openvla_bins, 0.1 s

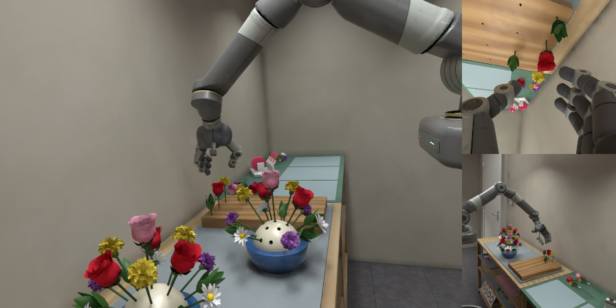R -40 31 1104, 10 71 69, -99 5 10, 59, tips 0 -42 176, 30 40 178, 0 40 178, -30 40 178. Base. Camera 426, -9 -98 -16

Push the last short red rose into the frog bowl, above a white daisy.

127 137 135 128 128 128 99 128 128 128 128 128 128 128 128 128 128 128 128 128 128 128
